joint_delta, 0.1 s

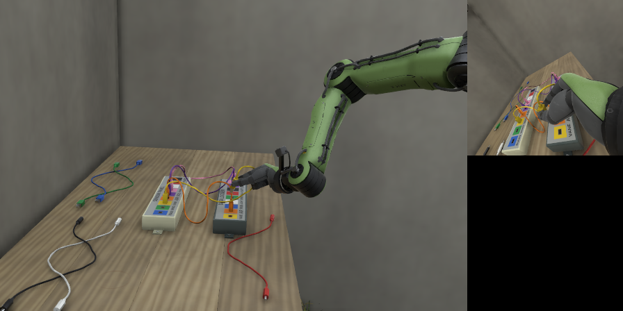R joints -51 74 105 -95 -144, 218 -665 143, 51 -77 -39, -83 -55 0, 3, tips 16 35 125, 15 60 127, 7 45 62, -10 44 55. Torso joints 794. Base. Camera 1046 169 543, -67 -69 -27, -73 69 4

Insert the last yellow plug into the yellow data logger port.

R497505504491504497t501515495i503481494m500500500r500500500 T480 B500500500
